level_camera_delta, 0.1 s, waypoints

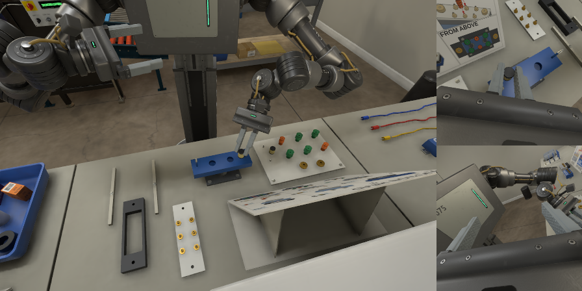R -166 220 486, 84 7 53, 50 29 -82, 110. L 73 492 396, -35 66 -66, -89 0 46, 18. Camera 1429, 0 76 64, 100 0 0

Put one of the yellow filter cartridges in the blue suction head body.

R500500500 L426506494501512501482
